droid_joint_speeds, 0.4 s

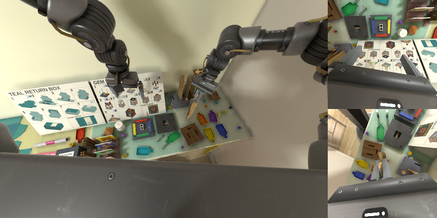R joints 103 26 -113 99 -63 30 22, 479 -150 243, -30 23 -93, 61 80 0, 6. L joints 133 17 -138 124 -42 18 -172, 440 180 310, 0 0 -100, 0 100 0, 110. Torso joints 828. Base. Camera 120 3 709, 53 3 -85, 5 -100 0

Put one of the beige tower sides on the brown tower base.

[0.16, -0.14, -0.20, 0.32, -0.15, 0.05, -1.06, 1.00, 0.00, 0.00, 0.00, 0.00, 0.00, 0.00, 0.00, 0.00, 0.000, 0.000, 0.000, 0.000]
